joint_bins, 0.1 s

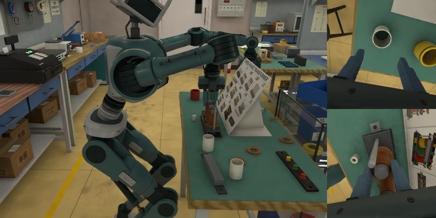R joints 111 14 -107 110 -74 73 1, 355 2 86, 0 0 -100, 100 -1 0, 34. L joints 104 33 -113 52 108 -85 -74, 606 317 103, 0 0 -100, -100 1 0, 62. Torso joints 252. Base. Camera 158 -1161 525, -1 93 -37, 100 1 0

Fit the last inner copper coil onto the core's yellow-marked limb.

128 128 128 128 128 128 128 115 128 128 128 128 128 128 128 144 128 128 128 128
